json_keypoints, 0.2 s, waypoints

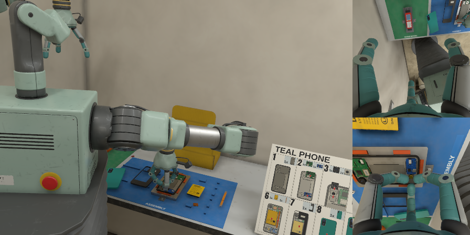R 331 -344 30, 0 0 -100, -59 81 0, 12, tips 0 -14 133, 12 7 133, -12 7 132. L 466 46 494, 0 0 -100, 0 -100 0, 142, tips 0 82 147, 71 -41 147, -71 -41 147. Base. Camera -669 -278 666, 94 -9 -33, -7 -100 7
{"right": {"points": [330.3, -343.5, 150.4, 340.3, -356.6, 30.5, 321.2, -330.4, 30.4], "thumb": [0.0, -14.5, 132.6], "index": [12.2, 7.0, 132.6], "middle": [-12.2, 6.9, 132.4]}, "left": {"points": [466.0, 45.9, 614.5, 465.8, -34.9, 494.3, 465.7, 127.2, 494.6], "thumb": [0.0, 82.0, 146.6], "index": [71.1, -41.0, 146.5], "middle": [-71.1, -41.0, 146.5]}, "base": [0.0, 0.0, 0.000]}

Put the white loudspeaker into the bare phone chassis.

{"right": {"points": [330.7, -343.5, 155.9, 340.5, -356.6, 36.0, 321.5, -330.7, 35.9], "thumb": [0.0, -14.2, 132.6], "index": [11.9, 7.0, 132.6], "middle": [-11.9, 6.8, 132.4]}, "left": {"points": [465.4, 46.3, 614.7, 465.3, -34.7, 494.6, 465.2, 127.4, 494.7]}, "base": [-0.1, -0.2, 0.000]}
